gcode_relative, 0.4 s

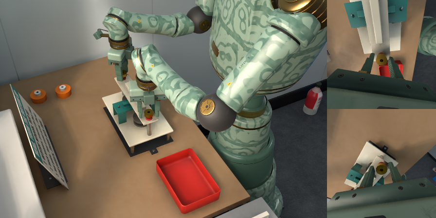R 417 -157 153, -1 0 -100, -47 -88 0, 41. L 364 57 153, 0 0 -100, -99 10 0, 40. Base. Camera 516 972 1059, -15 -71 -69, -98 21 0

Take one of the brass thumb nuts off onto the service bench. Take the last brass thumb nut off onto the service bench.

T1 G91 G1 X-0.3 Y0.1 Z-0.5 A-0.4 B0.0 C-51.2 S40.5
T2 G91 G1 X0.1 Y0.2 Z0.1 A0.2 B-0.3 C-51.7 S39.6
